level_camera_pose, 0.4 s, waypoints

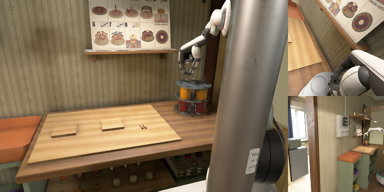R 242 209 1045, 0 100 -2, -78 1 63, 8, tips 21 47 176, 22 89 178, 9 63 89, -14 60 80, -31 59 72. Base. Camera 443, 0 32 95, 100 -1 0
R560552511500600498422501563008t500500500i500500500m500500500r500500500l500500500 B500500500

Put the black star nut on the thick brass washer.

R569552525500600500424500566000t504534487i505465486r499500500l501500500
